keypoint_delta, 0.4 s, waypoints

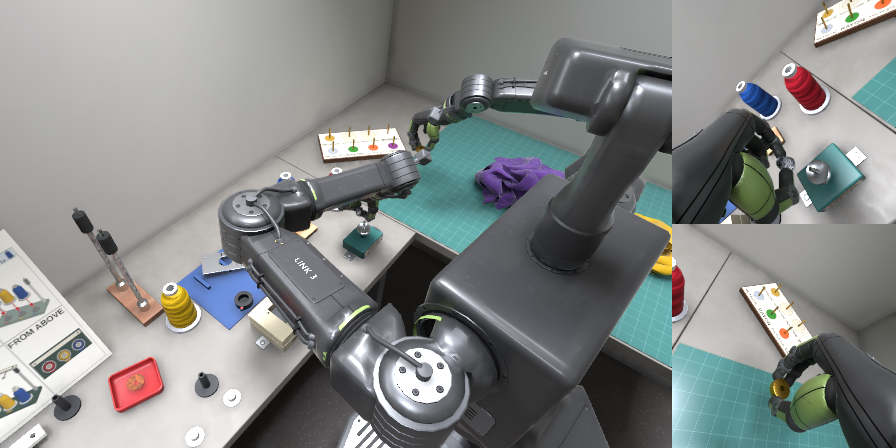R 236 642 885, 1 100 -1, -60 1 80, 17, tips 15 32 124, 24 64 125, 6 65 126, -10 43 56, -22 42 51. L 63 673 668, 0 100 -1, 67 -1 -74, 5, tips 17 -32 107, 18 -60 108, 7 -45 63, -10 -43 56, -22 -41 51. Base. Camera 782, 1 73 69, 100 -2 0

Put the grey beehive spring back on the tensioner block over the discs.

R500500500491500511509500488t502514495i499492498m500493497r500500500l501499501 L515509505495501504504500498t500495497i501507496m500500500r499500500l500500500 B500500500
